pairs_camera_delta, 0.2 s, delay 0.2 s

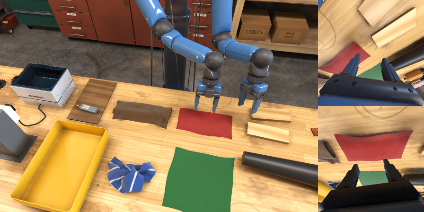R 209 8 1024, -6 85 53, 99 11 -7, 70. L 387 2 987, -5 84 53, 51 48 -72, 60. Camera 1799, -4 -62 -78

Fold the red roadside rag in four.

R: position x=+8 y=+4 z=-8 rotation rx=-0.2 ry=+6.6 rz=+3.9 | L: position x=+1 y=+0 z=+1
